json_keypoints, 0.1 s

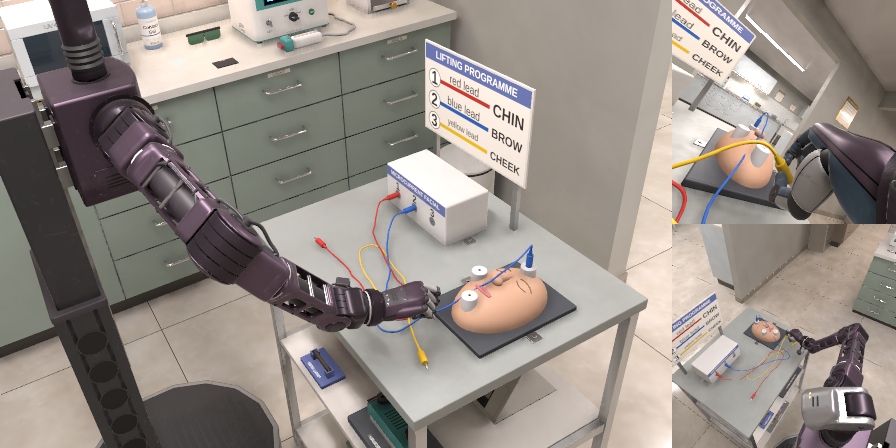R 455 -492 81, 65 -5 -76, 70 -33 63, 3, tips 15 28 90, 15 48 91, 6 38 52, -9 36 46, -18 35 42. Base. Camera -94 -1254 938, 36 74 -57, 87 -48 -8
{"arm": {"points": [377.2, -486.1, 172.1, 447.4, -488.1, 74.1, 463.2, -495.6, 88.2], "thumb": [14.5, 27.8, 89.9], "index": [15.3, 48.2, 91.4], "middle": [5.6, 37.7, 51.8], "ring": [-8.9, 36.2, 46.5], "little": [-18.5, 35.5, 42.3]}, "base": [0.0, 0.0, 0.000]}

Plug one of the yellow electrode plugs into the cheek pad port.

{"arm": {"points": [379.5, -485.3, 171.8, 455.7, -484.2, 78.6, 469.0, -491.8, 91.5], "thumb": [15.4, 35.2, 86.7], "index": [16.3, 41.0, 87.3], "middle": [5.6, 37.7, 51.7], "ring": [-9.1, 36.4, 46.1], "little": [-18.0, 35.0, 42.7]}, "base": [0.0, 0.1, 0.000]}
